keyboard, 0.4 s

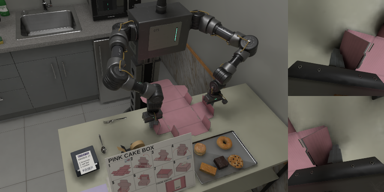R 100 1172 896, 0 100 0, -92 -1 -38, 0. L 491 1173 1060, 1 100 0, -92 1 -39, 0. Base. Camera 1194, 3 71 70, 100 -5 0

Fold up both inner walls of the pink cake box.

R> d10 r30 w4 L> a10 r30 s4 z5
